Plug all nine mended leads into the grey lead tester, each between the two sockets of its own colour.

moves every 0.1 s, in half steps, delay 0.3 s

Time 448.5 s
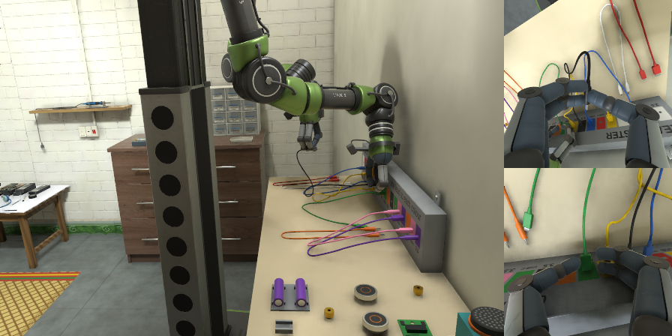C516 R577592496497599514507487599020t500482630i512518630m488519631e501516476 L542575542502599489554508584000t500507625i512491630m488490631e487511607

R450484422492528493500
R449512412491538496500
R452536417488546499500
R457548432487550505500
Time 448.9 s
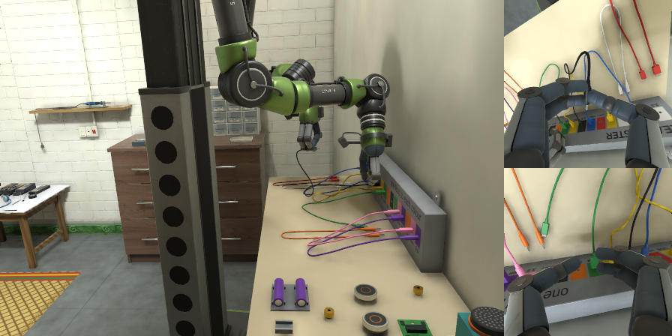C516 R571586491502599512512487598019t500482630i512518630m488518631e493517473 L542575542502599489554508584000t500507625i512491630m488490631e487511607

R468544452486548507500
R476536467487544509500
R483524482490534507500
R488516490493526508500
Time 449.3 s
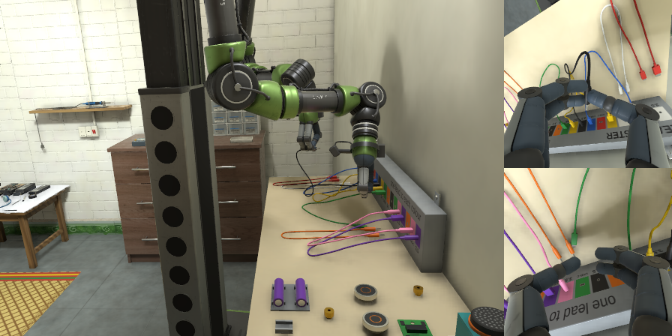C516 R564591479504600506535493593019t500482630i512517630m488518630e486518470 L542575542502599489554508584000t500507625i512491630m488490631e487511607

R493510495496516505500
R496506497
hold
hold
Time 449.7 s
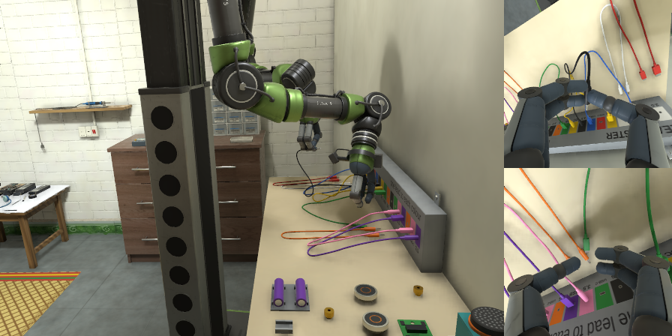C516 R562595475500600500552500585019t500482630i512517630m488518630e489518470 L542575542502599489554508584000t500507625i512491630m488490631e487511607

hold
R496508502t500504500i500496500m500496500
R492518502500502500500t500503498i500498499m500498499
R490532503t500511494i500492497m500492497
R490540503t500503498i500498499m500498499
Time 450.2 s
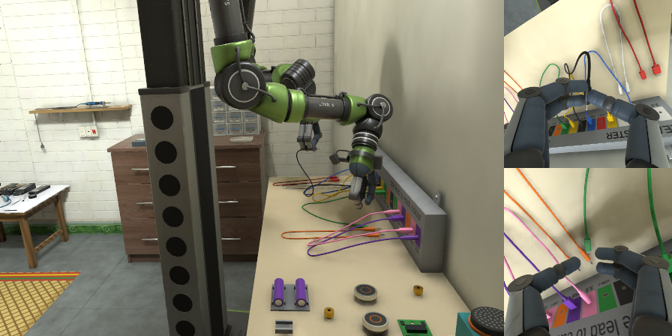C516 R562595475500600499554501584019t500482630i512517630m488518630e491518470 L542575542502599489554508584000t500507625i512491630m488490631e487511607

R492548502t500509495i500493497m500493497
R495552503t500496504i500501502m500501502
R495548503
R496542502
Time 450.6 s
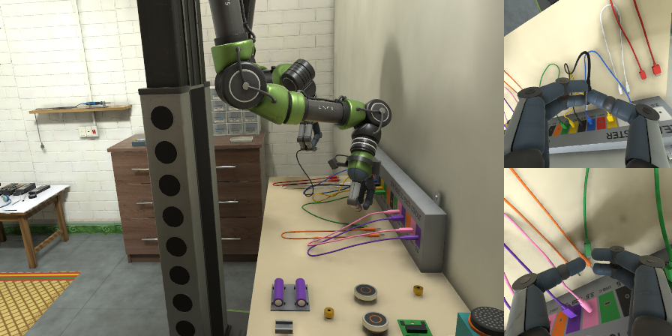C516 R561600475500600499555501584006t500489626i512512629m488512629e491518471 L542575542502599489554508584000t500507625i512491630m488490631e487511607

R498534501
R497526499t500499500
hold
R497508499
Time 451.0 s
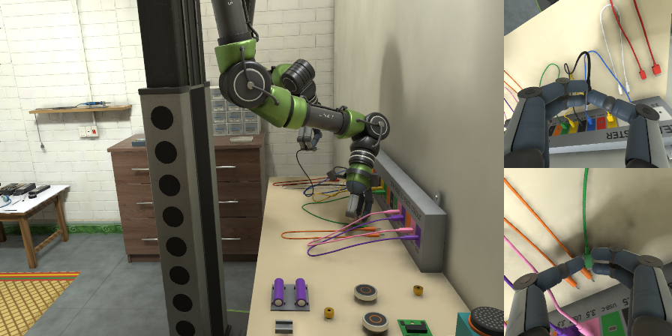C516 R560607476500600499555501584009t500486629i512512630m488513630e494517471 L542575542502599489554508584000t500507625i512491630m488490631e487511607

hold
hold
Rt500499502i500501500
hold
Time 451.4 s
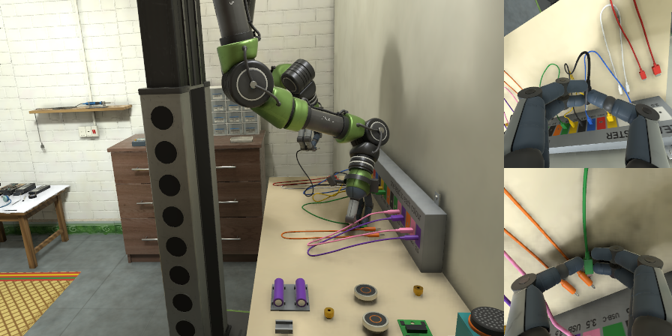C516 R560610476500600499555501584010t500486628i512513630m488514631e495517472 L542575542502599489554508584000t500507625i512491630m488490631e487511607

Rt500498502i500496500
Rt500498501
Ri500495500
Ri500495500
Ri500495500
Ri500501500
Rt500508496i500495496m500493497
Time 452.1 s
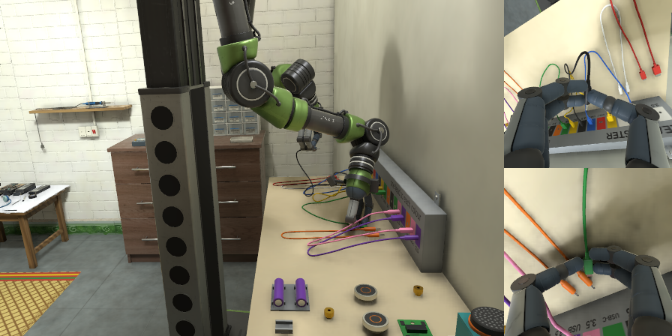C516 R560610476500600499555501584009t500486628i512509630m488513630e495517472 L542575542502599489554508584000t500507625i512491630m488490631e487511607

Rt500516490i500489492m500487493
Rt500521484i500484489m500483489
Rt500519486i500484490m500483490
Rt500517488
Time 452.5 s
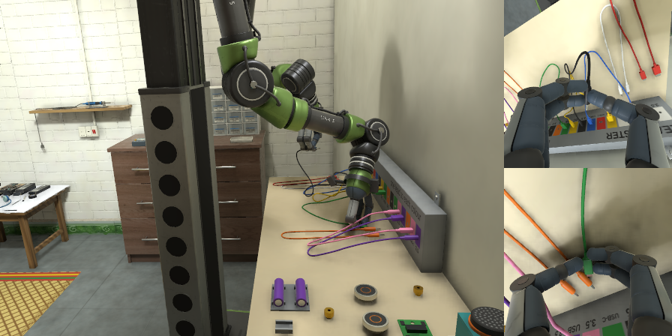C516 R560610476500600499555501584007t500486628i512507630m488513630e495517472 L542575542502599489554508584000t500507625i512491630m488490631e487511607

Rt500515490m500483490
hold
R497498499
R497492499
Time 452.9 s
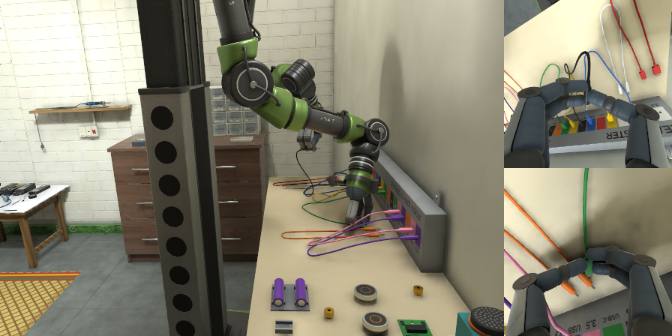C516 R560610476500600499555501584002t500490624i512507630m488512630e495517472 L542575542502599489554508584000t500507625i512491630m488490631e487511607

R497486499
R498480501
R498470501
R498466501t500516488i500483488m500483489
R498468501
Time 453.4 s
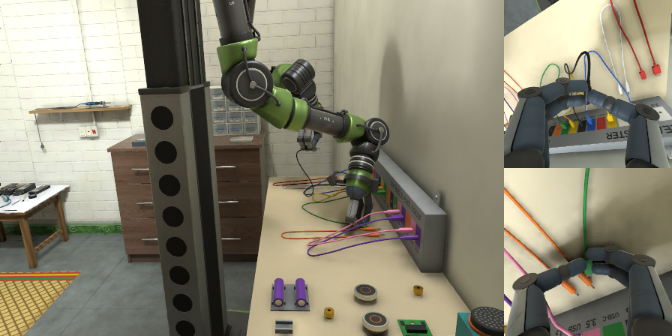C516 R560610476500600499555501584002t500490625i512507630m488511630e494517472 L542575542502599489554508584000t500507625i512491630m488490631e487511607

R499476498
hold
hold
hold
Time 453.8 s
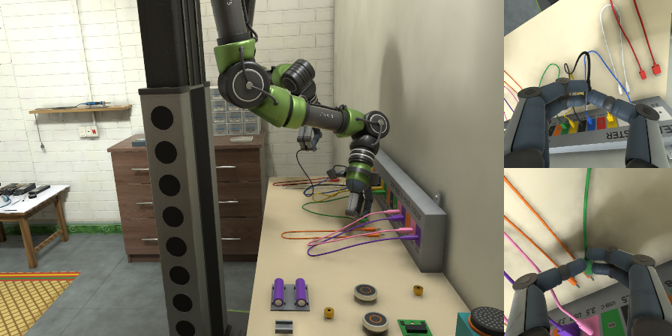C516 R560605476500600499555501584002t500490625i512506630m488511630e492518471 L542575542502599489554508584000t500507625i512491630m488490631e487511607

R498498501
hold
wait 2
R499492498502494499500 L498502496502502499500
R501484497502486499500 L500502491503504501500
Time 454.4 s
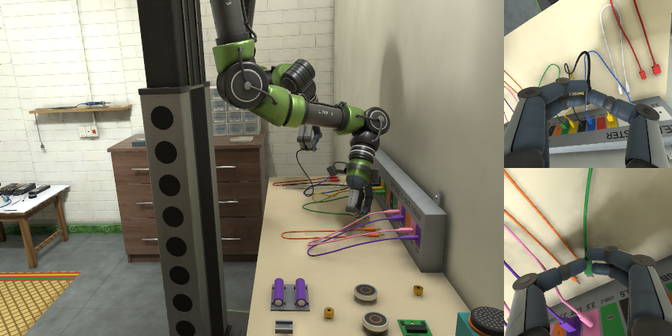C516 R560603476500600499555501584002t500490625i512506630m488511630e492518471 L542575542502599489554508584000t500507625i512491630m488490631e487511607

R503468494501474497500 L502504483503508501500
R508456489501464497500 L503506476503510501500
R515442485499456498500 L504508469504514500500
R523438483496452500500 L505512463507518501500
R525460482493452504500 L508512460507518501500
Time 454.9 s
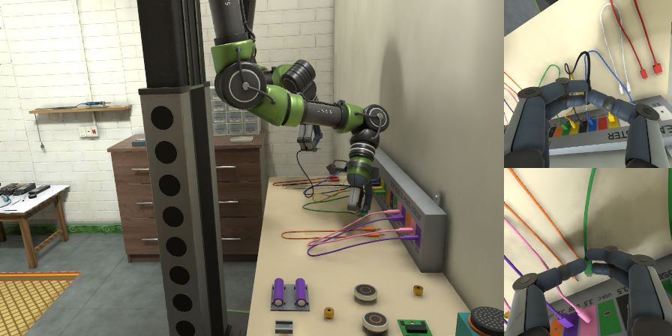C516 R561601475500600500550500587002t500490625i512506630m488511630e490518471 L542575541502599490555508583000t500507625i512491630m488490631e488512606

R524486485491456505500 L507512458507518501500
R519506488492464506500 L505508463507516501500
R516514492493472504500 L503506471
R513514495 L502502483
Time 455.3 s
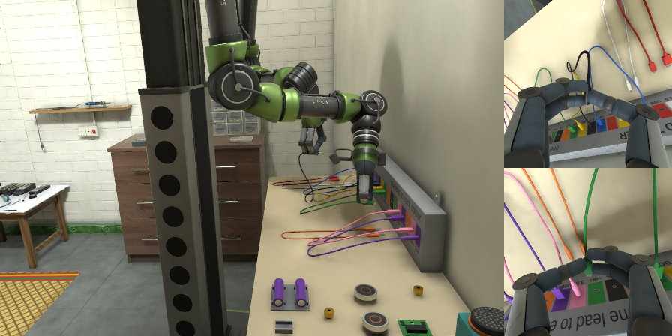C516 R564593473500600499527501596002t500490625i512506630m488511630e487518470 L543577536501600493562505578000t500507625i512491630m488490631e492514602

R512510496 L500500491502504499500
R508508498
R508504498 L497500499
hold
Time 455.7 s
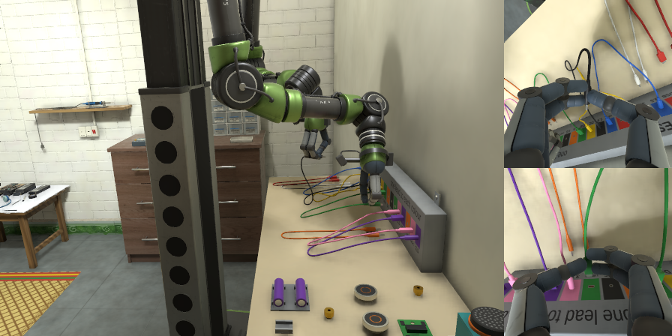C516 R567595471498600495510505599002t500490625i512506630m488511630e490518470 L544578531500600496567503574000t500507625i512491630m488490631e495515597

R504502500
hold
hold
hold
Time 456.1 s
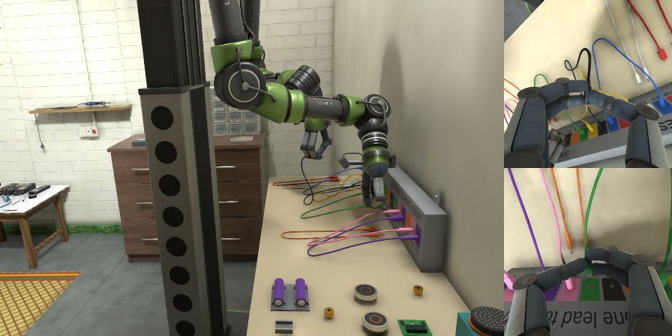C516 R569595471498600495509505599002t500490625i512506630m488511630e491518471 L544578530500600496568503573000t500507625i512491630m488490631e495515597

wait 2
R504498500
R512498498
R519498497
R520498496
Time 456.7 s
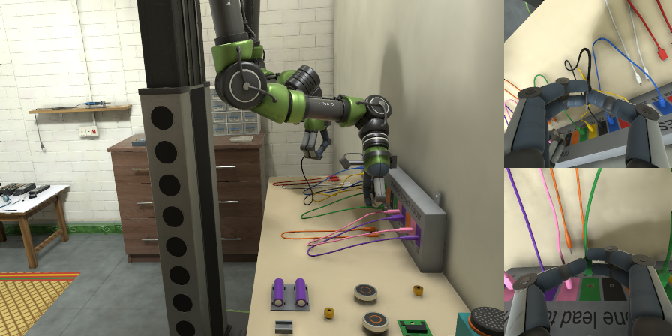C516 R569596471498600495509505599002t500490625i512506630m488511630e491518471 L544578530500600496568503573000t500507625i512491630m488490631e495515597

R521498498
R517498498
R512498498
R508498498
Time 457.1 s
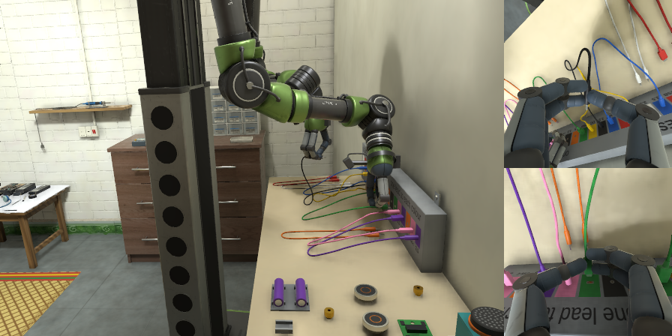C516 R571596471498600495509505599002t500490625i512506630m488511630e493517471 L544578530500600496568503573000t500507625i512491630m488490631e495515597

hold
hold
hold
hold
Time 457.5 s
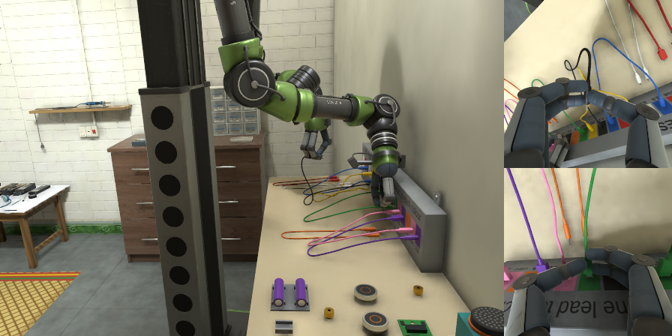C516 R574596470498600495509506599002t500490625i512506630m488511630e496517472 L544578530500600496568503573000t500507625i512491630m488490631e495515597

R499498503
R495498503
R497498504
R501498502
R507498501
R513498500
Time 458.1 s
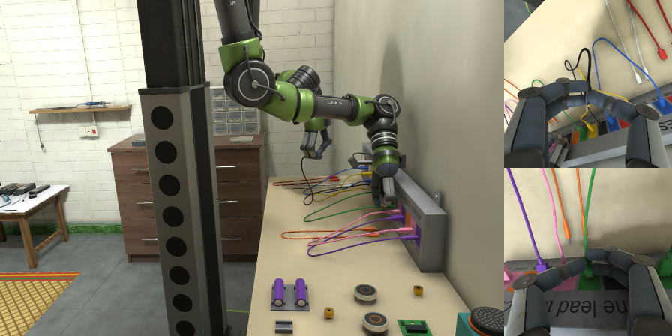C516 R574596470498600495509506599002t500490625i512506630m488511630e496517472 L544578530500600496568503573000t500507625i512491630m488490631e495515597

hold
hold
hold
hold
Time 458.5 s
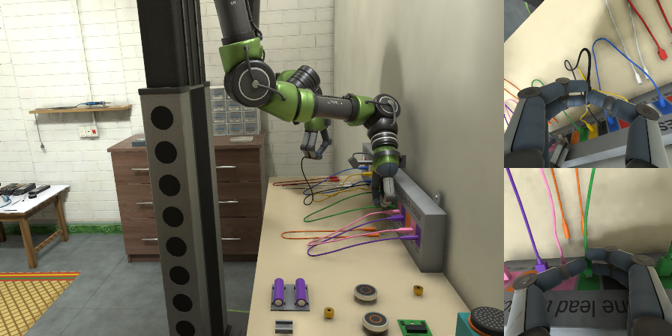C516 R574596471498600495509506599002t500490625i512506630m488511630e496517472 L544578530500600496568503573000t500507625i512491630m488490631e495515597

R513498500
R518498500 Lt500484488i500516489m500518487
R522496499
R527496499
R531496499
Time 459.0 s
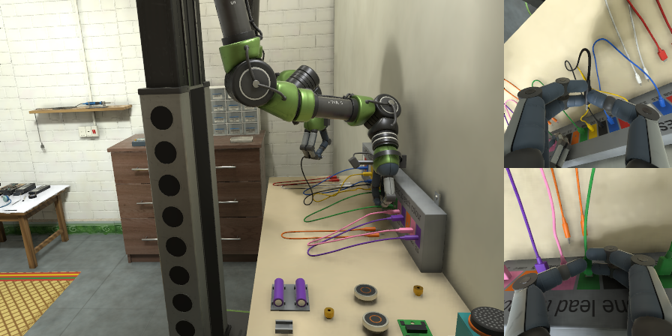C516 R574596471498600495509506599002t500490625i512506630m488511630e497517472 L544578530500600496568503573000t500507625i512491630m488490631e495515597

R531496499
hold
R524496499
hold
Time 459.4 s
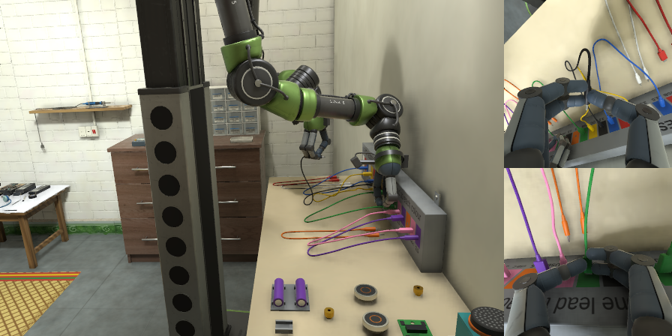C516 R576595471498600495509506599002t500490625i512507631m488511630e499517472 L544578530500600496568502573000t500507625i512491630m488490630e495515597

R523498497
R519498497
R515498499
hold
hold
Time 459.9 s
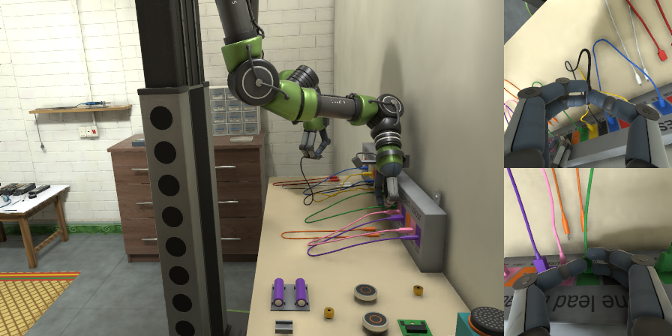C516 R576595470498600494509506599002t500490625i512507631m488511630e499517472 L544578531500600496568502573000t500507625i512491630m488490630e495515597

hold
R515498499
hold
hold
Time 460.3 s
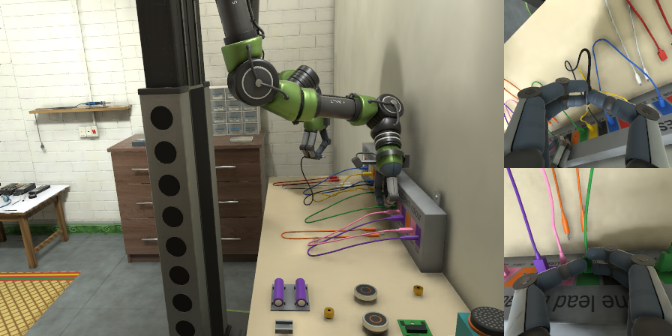C516 R576595470498600494509506599002t500490625i512507631m488511630e499517472 L544578531500600496568503573000t500507625i512491630m488490630e495515597

Rt500515491i500485489m500484491
Rt500507497i500494494m500492495
Rt500497503i500505498m500501499
Rt500493505i500509500m500504501
Rt500492506i500509500m500505501
Rt500491506i500508501m500505501
Rt500496502i500504500
Rt500500499i500501500m500504501
R505496502i500499500
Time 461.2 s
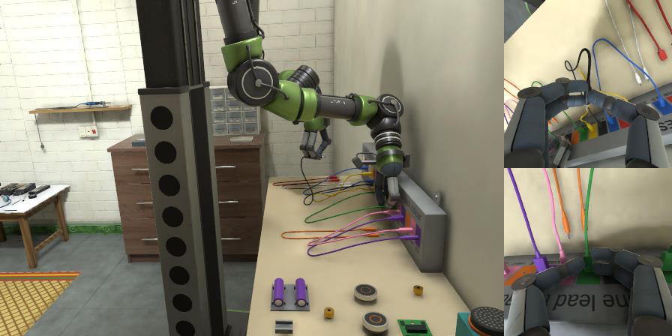C516 R576596470499600494508506600013t500484630i512515631m488514630e498517472 L544578530500600496568503573000t500507625i512491630m488490630e495515597

R497496504m500504501
R491492505
R490486503i500499500
R488478502
R488470502
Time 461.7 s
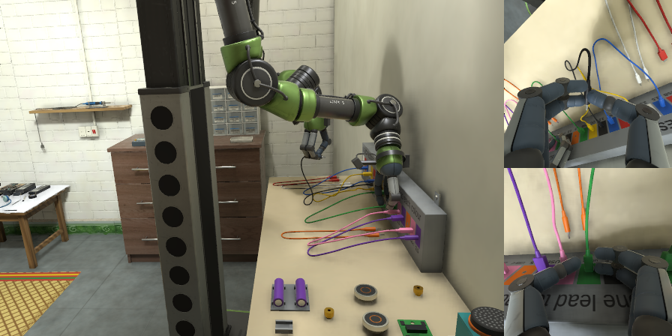C516 R576595470500600494508506600017t500483629i512517631m488516631e498517472 L544578530500600496568503573000t500507625i512491630m488490630e495515597

R479464500502502499500m500499500 L500500496498498501500
R472458494504506498500m500498499 L506500486496496502500
R459452486507512496500m500497499 L516502471493492504500
R440448475512520496500 L525504457491488505500
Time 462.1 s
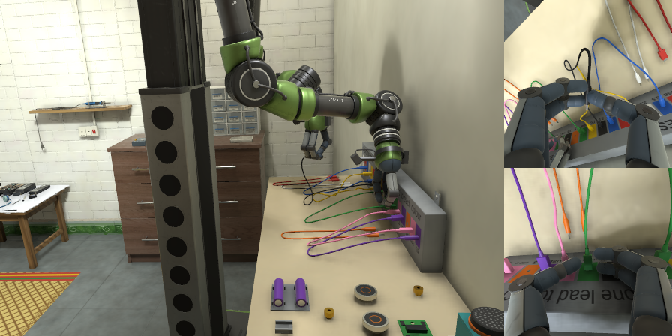C516 R575593471499600495509505599018t500483629i512516631m488518631e496517472 L545578530500600496568503573000t500507625i512491630m488490630e495515597

R418454464515528494500m500499500 L533506442489486508500
R392466453517536493500 L539508428487482509500
R373480447519542492500 L542508417485478510500
R359492448518548491500 L546508408485474510500
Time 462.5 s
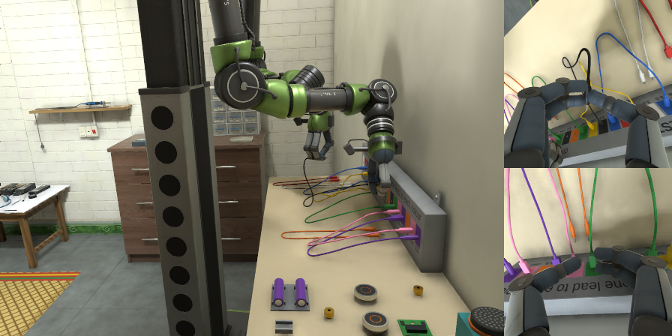C516 R570586469500600498514502599016t500483629i512516631m488516630e489518470 L547579527498600493566506575000t500507625i512491630m488490630e496516594

R353498453515552490500 L546508399487472509500
R350500464511556492500 L547508387489470510500
R350500473508560494500 L543514380494466510500
R352498481504562495500 L539524377497462511500
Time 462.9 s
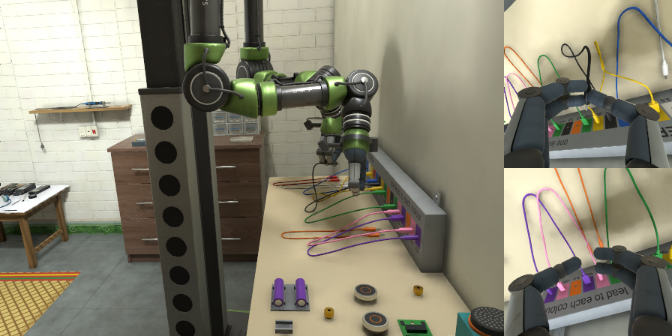C516 R550582460506599508538490592016t500483629i512516631m488516630e464516468 L554580513494599485555516582000t500507625i512491630m488490630e504518578

R360498488502560499500 L534536385500460509500
R375496494500558500500 L528548399503462510500
R393494498500550500500 L521550421502464508500
R411494499500544500500 L519546442502470508500
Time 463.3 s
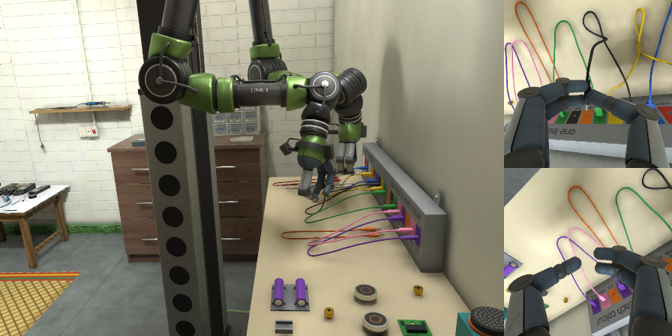C516 R529582456512599510561484578016t500483629i512516631m488516630e448512471 L560583497492598480540521589000t500507625i512491630m488490630e512517565

R431494502501534502500 L516538462503476505500
R449496502499526503500 L515526476503482505500
R468496503 L512518489502488504500
R481498503500508500500 L512514493
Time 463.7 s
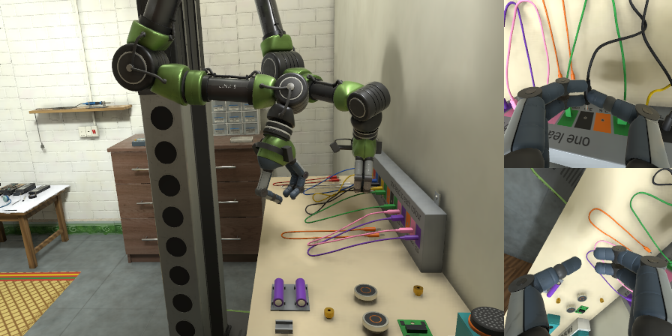C516 R510581454515599506582484555016t500483629i512516631m488516630e434504480 L565591481491598480519522596000t500507625i512491630m488490630e524511546

R492498502500504500500 L512510498
L511506499
L507504501
hold
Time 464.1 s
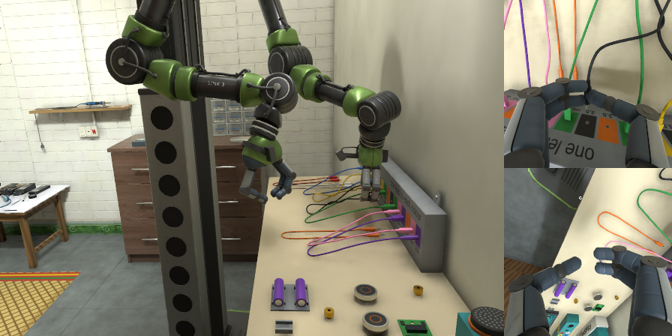C516 R505581454515599505587485548016t500483629i512516631m488516630e432502482 L567594479490598480512521597000t500507625i512491630m488490630e527509542

L503500501
hold
hold
hold
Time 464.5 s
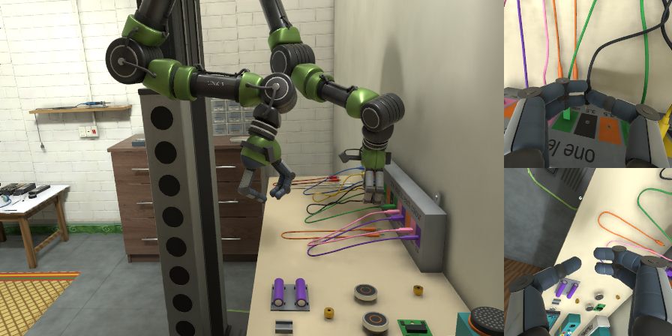C516 R505581454515599505587485547016t500483629i512516631m488516630e431502483 L568595479490598480512521597000t500507625i512491630m488490630e528508541

hold
hold
L500498504
R497500504
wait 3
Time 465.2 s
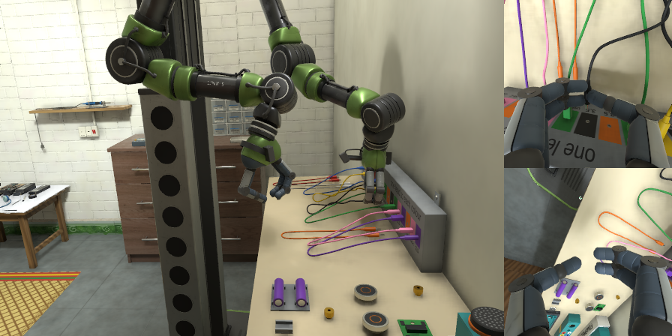C516 R505581454515599505587485547016t500483629i512516631m488516630e431502483 L569595479490598480512521597000t500507625i512491630m488490630e528508541

L506498503
L515498503
L523498501
L525500500
L523500501
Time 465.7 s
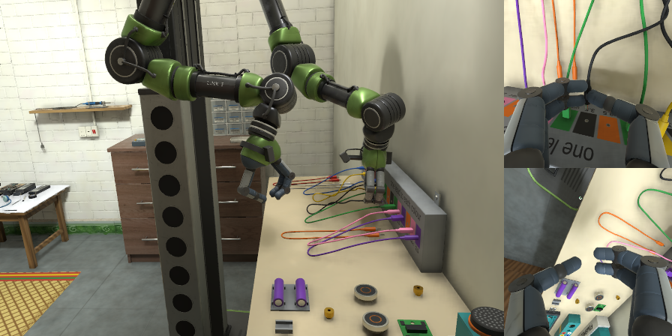C516 R505581454515599505587485547016t500483629i512516631m488516630e431502482 L569595479490598480512521597000t500507625i512491630m488490630e528508541

L519500501497500499500
L516498501
L513498500
hold
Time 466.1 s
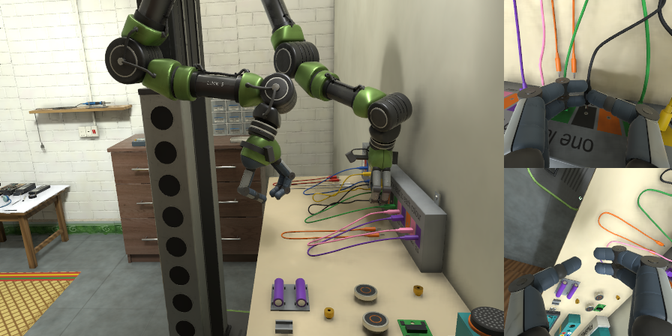C516 R505581454515599505587485547016t500483629i512516631m488516630e431502482 L573595479490598480512521597000t500507625i512491630m488490630e530507539

L505498502
hold
hold
L505498502
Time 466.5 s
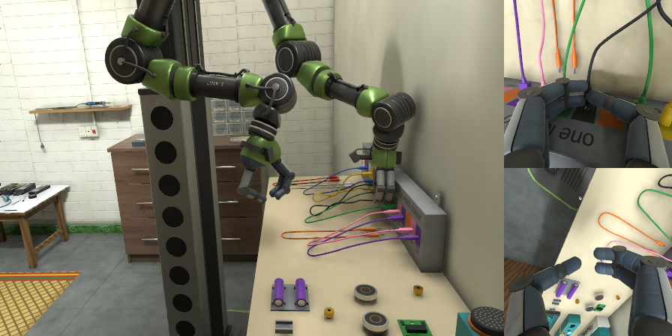C516 R505581454515599505587485547016t500483629i512516631m488516630e431502482 L575595479490597479512522597000t500507625i512491630m488490630e532506539

L509496500
L515496499
L522496499500502500500
L526496498500506500500
L530496498500510500500
L534494496
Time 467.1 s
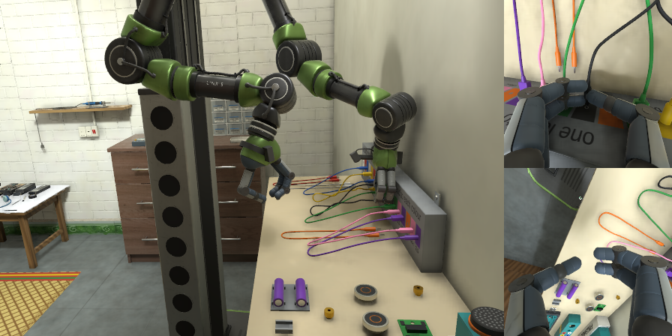C516 R505581454515599505587485547016t500483629i512516631m488516630e431502482 L576595479490597480512522597000t500507625i512491630m488490630e532506538

L536494495
L536494495500500500500
R507500501 L534494496t500483487m500517488
hold
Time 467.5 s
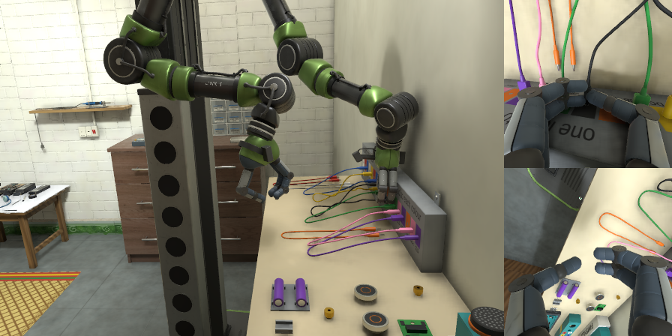C516 R504581455515599505587484547016t500483629i512516631m488516630e431502482 L577595479489598480518521596000t500507625i512491630m488490630e534504537

L532496497
L528496497
L523496497
hold
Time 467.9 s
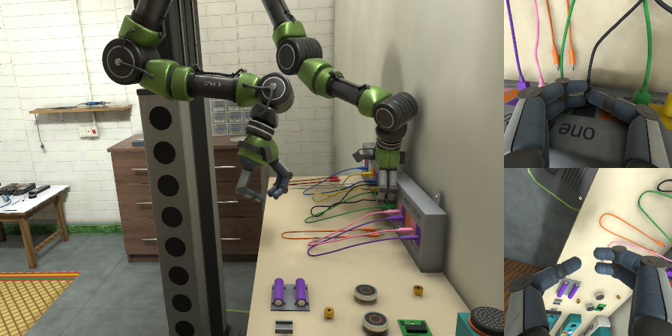C516 R504581455515599505587484547016t500483629i512516631m488516630e431502482 L577596479490598481518521596000t500507625i512491630m488490630e534504537

hold
hold
hold
L512496498t500487491i500513492m500514492
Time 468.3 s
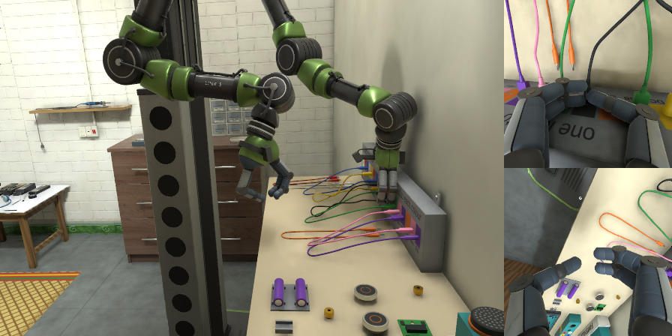C516 R504581455515599505587484547016t500483629i512516631m488516630e431502482 L577596479491598481518521596000t500507625i512491630m488490630e533505537

L502496499t500495497i500505497m500505497
L498498501496496502500t500501500i500499500m500499500
L498500501493496499500t500502500i500498500m500498500
L496502502488494495500t500504500i500497500m500497500
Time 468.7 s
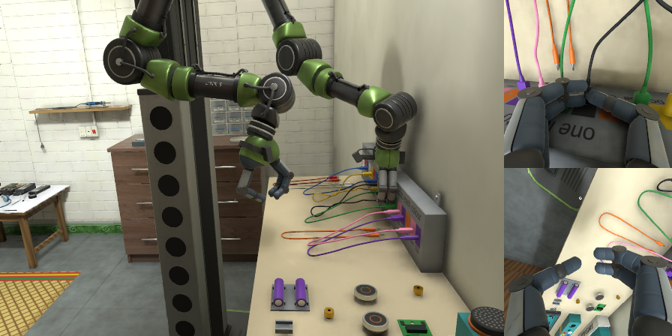C516 R504581455515599505587484547016t500483629i512516631m488516630e431502482 L577596479491598480518521596000t500507626i512491631m488490631e533505537

L496502502487494493500i500497500m500497499
L494504501487494493500t500503500
L492504502489494492500
hold
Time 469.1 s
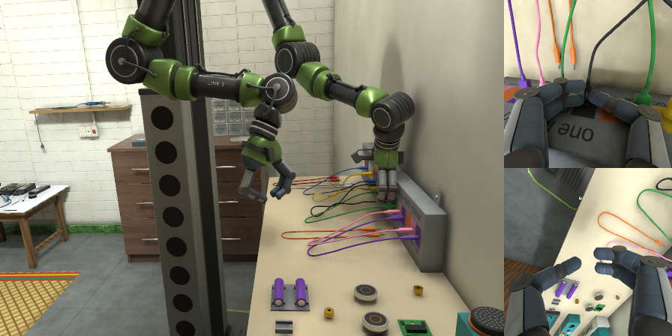C516 R505581454515599505587485547016t500483629i512516631m488516630e431502482 L577596479493597477517524596005t500510625i512488631m488487631e531507540

hold
L498498501496498497500i500499499
Lt500501502
Li500499500
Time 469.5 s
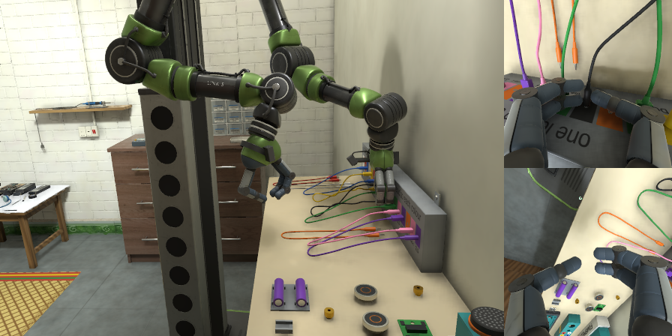C516 R505581455515599505587485547016t500483629i512516631m488516630e431502482 L576596479498596472515528595009t500512626i512486631m488486630e528509544

L499500503500500500500
hold
hold
Lt500498502i500504500m500504500
Li500505500
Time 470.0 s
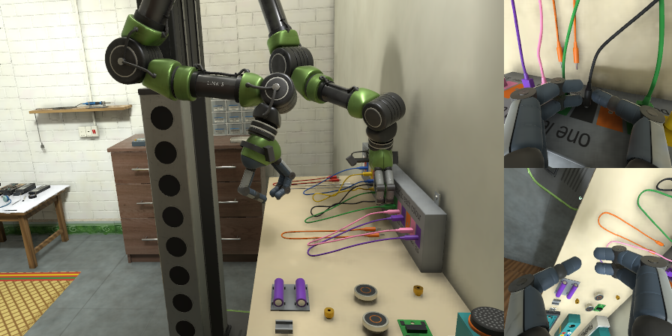C516 R505581455515599505587485547016t500483629i512516631m488516630e431502482 L576596479499596470515529594011t500514627i512485631m488486630e527510545

Lt500497502i500505500m500505501
Lt500502501i500505500m500500501
Lt500502500i500505500m500499500
Lt500495497i500503498m500504498
Lt500484490i500509494m500511494
